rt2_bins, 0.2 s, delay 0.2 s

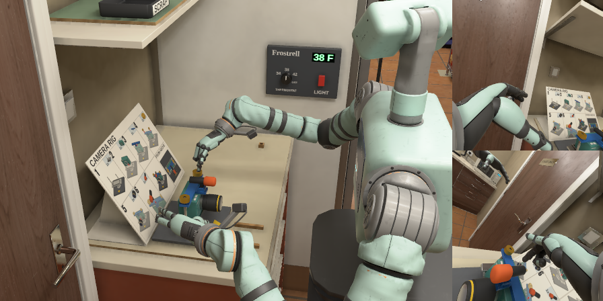R 476 -266 214, 16 30 -94, 68 66 33, 0, tips 41 74 76, 12 54 107, 5 37 62. L 434 87 294, 26 -86 -45, -95 -16 -25, 81, tips 13 10 103, 18 -89 104, 3 -89 105. Base. Camera 166 956 952, 17 -86 -48, -98 -19 -1

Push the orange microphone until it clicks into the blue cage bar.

0 128 128 128 128 128 128 255 128 129 128 128 128 128 128 128 128 128 128 128 128 128 128 0 128 128 128 128 128 128 128 128 128 128 128 128
